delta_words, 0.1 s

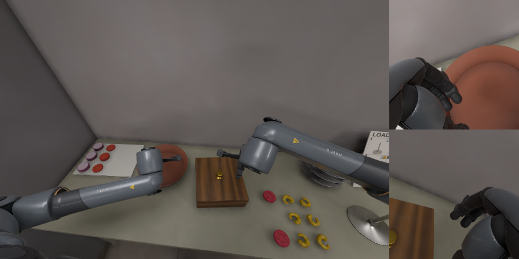R 183 471 312, 0 100 1, 43 -1 90, 80, tips 17 -2 124, 28 95 125, 6 95 125, -13 40 67. L -160 551 358, 1 100 0, 38 0 -92, 29, tips 17 -24 124, 26 -69 124, 6 -69 125, -13 -40 67. Base. Camera 724, 0 67 74, 100 0 0

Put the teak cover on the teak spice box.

R right 19 near 12 tipnear 1 cw 2 tipleft 1 open 1t500500500i500499500m500500500r500500500 L close 1t500500500i500500500m500500500r500500500 B500500500
